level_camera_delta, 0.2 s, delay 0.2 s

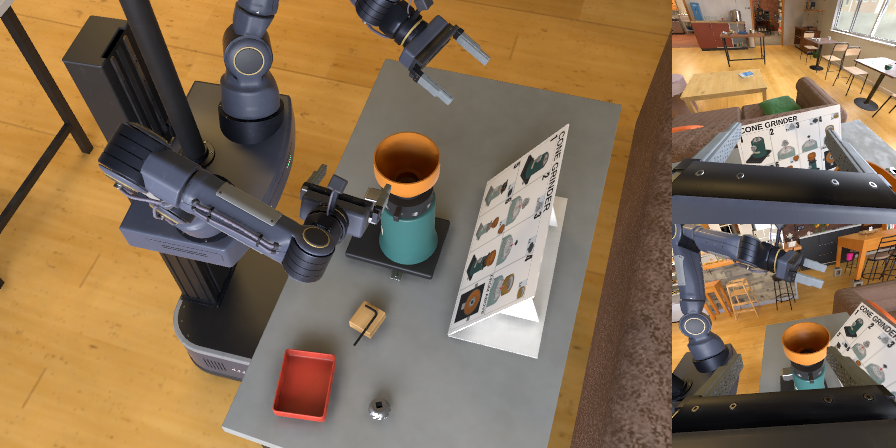R -66 1063 773, 29 39 87, 93 9 -35, 110. L 151 1064 1005, 72 37 -59, -65 4 -76, 110. Base. Camera 1503, -8 84 54, 100 9 0

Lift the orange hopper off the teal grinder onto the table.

R500500500500500500500 L454535470514501520500 B500500500
